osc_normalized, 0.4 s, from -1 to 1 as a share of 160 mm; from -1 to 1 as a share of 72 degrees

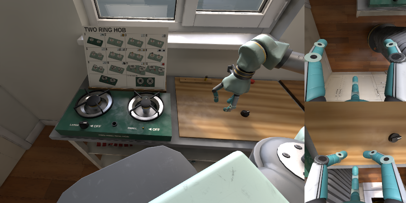R 299 -482 123, -1 1 -100, -88 -48 0, 46, tips 0 -31 147, 27 15 146, -27 16 147. L 418 369 287, 0 0 -100, 0 -100 0, 142, tips 0 82 147, 71 -41 147, -71 -41 147. Base. Head -25 49. Camera 94 -34 562, 59 -28 -75, -43 -90 0

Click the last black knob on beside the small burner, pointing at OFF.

[-0.216, -0.642, -0.140, -0.004, -0.004, 0.006, 0.35, 0.000, 0.000, 0.000, 0.000, 0.000, 0.000, 0.000, 0.000, 0.000, 0.000, 0.000, 0.000, 0.000, 0.000, 0.000, -1.00, 0.000, 0.000, 0.000, 0.000, 0.000, 0.000, 0.000, 0.000, 0.000, 0.000, 0.000, 0.000, 0.000, 0.000]
